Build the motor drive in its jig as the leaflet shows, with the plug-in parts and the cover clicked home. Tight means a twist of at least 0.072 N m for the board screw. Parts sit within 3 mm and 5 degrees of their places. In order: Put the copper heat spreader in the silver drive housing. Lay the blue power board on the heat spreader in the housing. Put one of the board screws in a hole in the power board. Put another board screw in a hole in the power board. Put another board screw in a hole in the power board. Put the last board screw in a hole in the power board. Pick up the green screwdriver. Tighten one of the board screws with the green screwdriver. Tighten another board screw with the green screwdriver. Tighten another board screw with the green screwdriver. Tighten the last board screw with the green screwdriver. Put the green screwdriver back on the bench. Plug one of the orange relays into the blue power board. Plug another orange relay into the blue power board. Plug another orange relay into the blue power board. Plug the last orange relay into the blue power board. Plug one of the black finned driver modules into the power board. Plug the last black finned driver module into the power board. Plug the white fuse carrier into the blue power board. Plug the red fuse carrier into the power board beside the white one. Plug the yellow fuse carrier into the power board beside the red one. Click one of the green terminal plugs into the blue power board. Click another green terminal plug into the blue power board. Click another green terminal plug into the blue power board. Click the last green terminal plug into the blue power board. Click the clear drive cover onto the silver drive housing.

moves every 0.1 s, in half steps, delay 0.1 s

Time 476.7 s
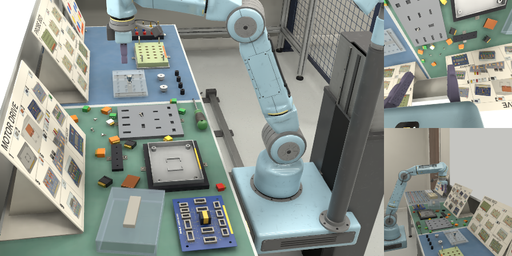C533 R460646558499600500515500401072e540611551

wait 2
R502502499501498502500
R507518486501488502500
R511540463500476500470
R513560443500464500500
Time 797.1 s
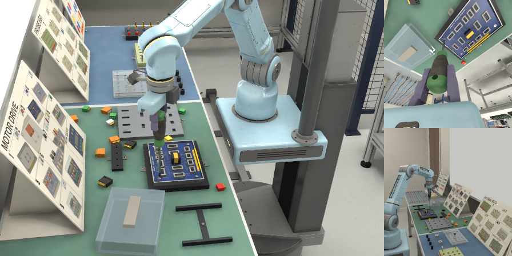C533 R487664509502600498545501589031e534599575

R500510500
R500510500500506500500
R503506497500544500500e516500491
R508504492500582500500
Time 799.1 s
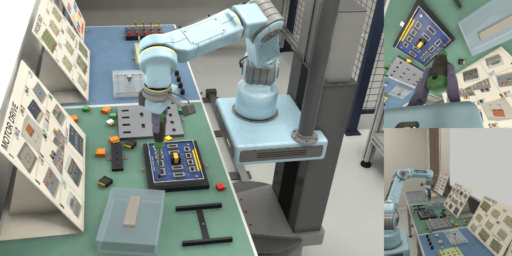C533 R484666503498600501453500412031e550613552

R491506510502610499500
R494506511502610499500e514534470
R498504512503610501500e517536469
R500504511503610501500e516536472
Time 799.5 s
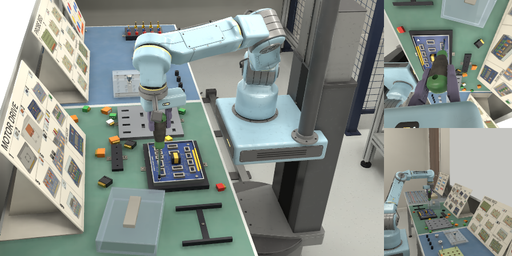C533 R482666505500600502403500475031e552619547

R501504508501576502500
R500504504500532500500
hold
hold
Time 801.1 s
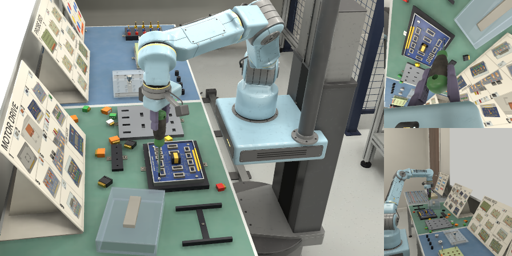C533 R484664503497600502452500413031e550613553

R513500499500398500500e492474527
R512500504500396500500e491474530
R512498504500394500500e489474531
R511498506500396500500e488478529
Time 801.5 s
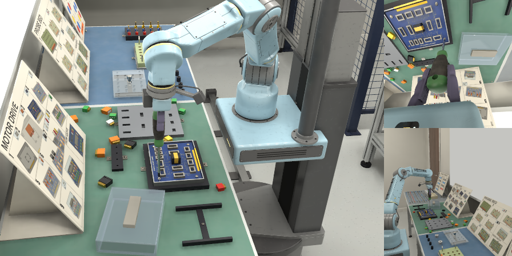C533 R487664503496600500528500404031e548607559

R510500509500396500500
R508500510500396500500
R505498511500394500500
R503498512500396500500
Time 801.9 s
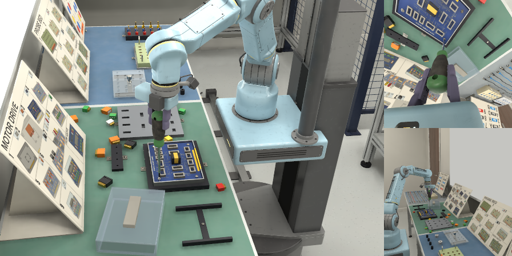C533 R489664504497600498583501444031e544602565

R501500513498396501500
R497500514498396501500
R495498513500396500500e482494518
R494498511500396500500
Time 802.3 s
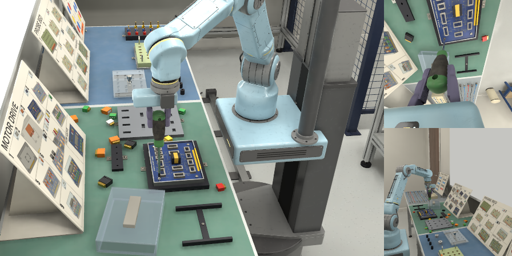C533 R489664507500600496596501529031e539599572

R492500508500396500500
R488500507500400500500
R491500504500420500500
R494500502500442500500
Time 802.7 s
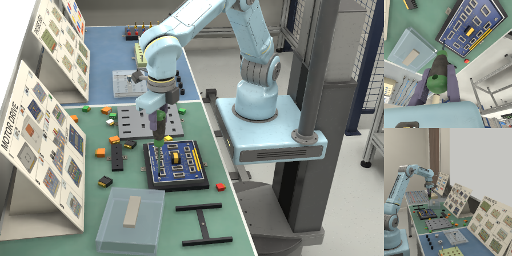C533 R487664509502600498547501588031e534599575

R496500502500468500500
R498500501
hold
hold
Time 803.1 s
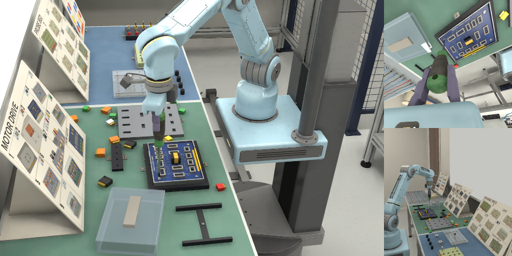C533 R486664510502600499520501598031e532600576

R500500500
R500502500
R500504500
R500506500
R500508500
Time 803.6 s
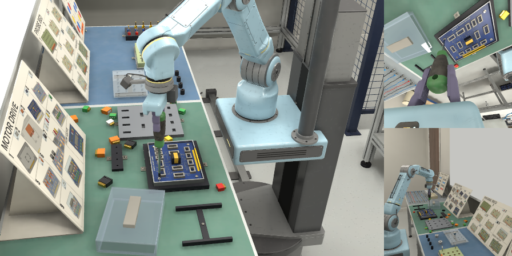C533 R486665510502600499521501598031e532600575

R500510500500506500500
R506506498500542500500
R509504496500580500500e526496489
R510504494500598500500e533498484
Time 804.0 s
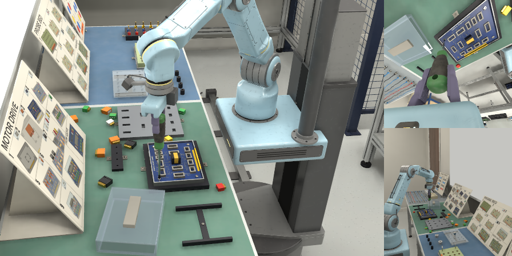C533 R486666510502600498526501596031e532600575

R510504492500604500500
R508504488500606500500
R505504487500606500500
R503504486500606500500
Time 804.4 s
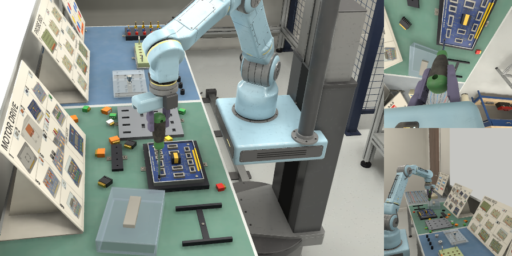C533 R489666508500600497590501544031e538599572

R501504487500606500500
R498504486500608500500e528514469
R495504487500606500500e527518465
R493504488501604502500
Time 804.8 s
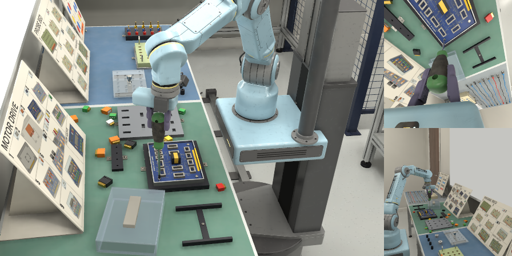C533 R489666505498600497594501466031e543602566

R492504490500606500500
R488504492500606500500
R487504495500608500500
R488504496501608502500e516530465
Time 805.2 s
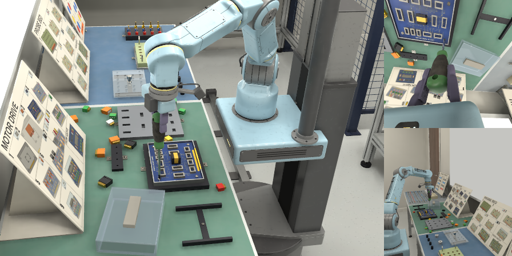C533 R487666503497600499542500409031e547606560

R487504499501606502500e516532465
R487504501500604500500
R487504505500608500500
R490504506500606500500
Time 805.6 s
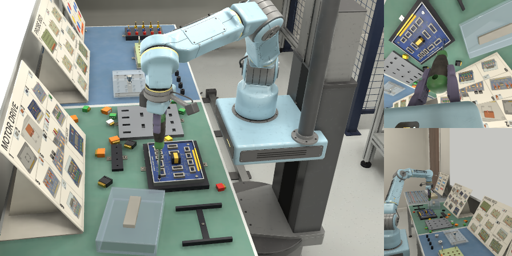C533 R484666503497600501463500407031e549612553

R490506508502608499500
R491506510502608499500e512532471
R496504512500606500500e516532472
R498504512501606502500e519532473
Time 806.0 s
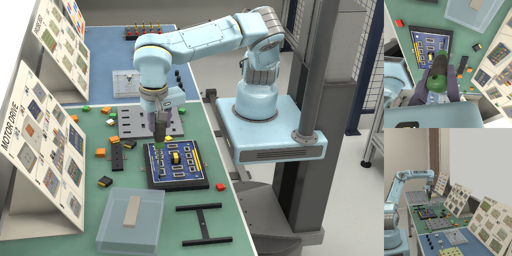C533 R482666505500600502408501462031e551618548

R500504511502602499500
R501504508500566500500
R502504504500526500500
hold
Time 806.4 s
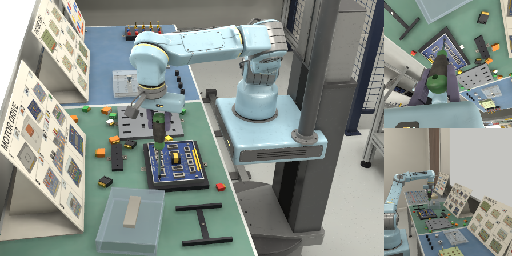C533 R482666507501600502404501528031e554623544

hold
R500496500500494500500
R499488498500484500500
R498486496500470500500
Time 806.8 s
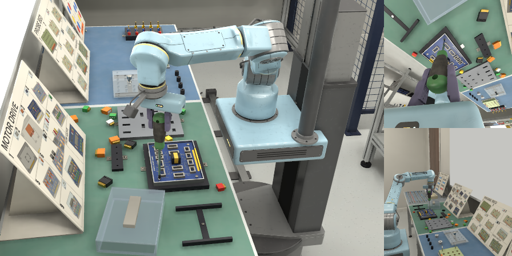C533 R482666507501600502404501528031e554623544

R500494496500456500500
R501500491500430500500
R502498488500408500500
R504498490500398500500
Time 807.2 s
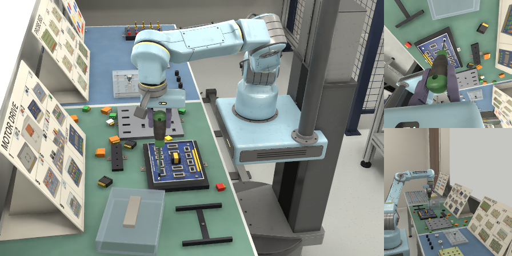C533 R482665506500600503400500493031e552619547

R507500491500396500500e493478520
R509500490500396500500e495480519
R510500492500396500500e492478523
R511498495500398500500e491474525
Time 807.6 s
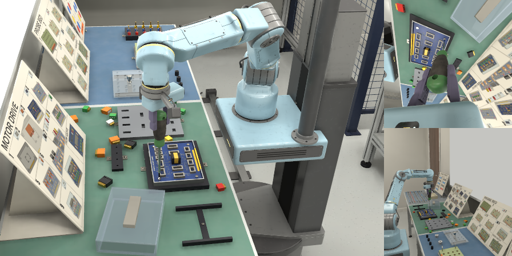C533 R483665504498600502428500431031e550614551

R512498497500398500500e494474526
R513498499500396500500
R512500502500394500500
R512498504500396500500
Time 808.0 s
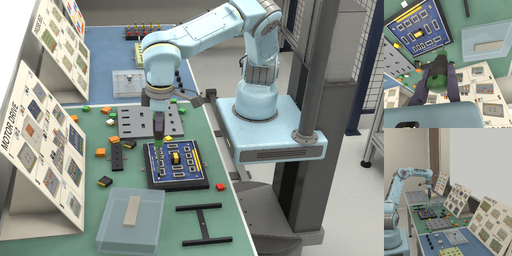C533 R486664503497600500508500400031e548608557

R511498506500398500500
R510500509500396500500
R508500510500396500500e489482526
R505498511500398500500e488484524
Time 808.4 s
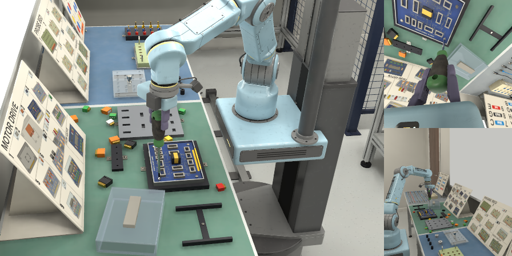C533 R488664504497600498577501437031e544603564

R503498512500396500500e483484527
R499500513498394501500e479486528
R499500513498396501500
R496500512500396500500
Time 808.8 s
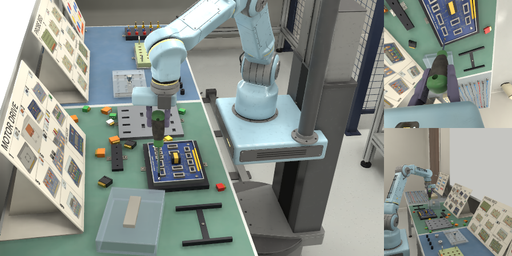C533 R489664507499600497599501510031e541600570

R494498511500394500500
R490498508500396500500
R490500506500398500500
R491500504500418500500e483504507
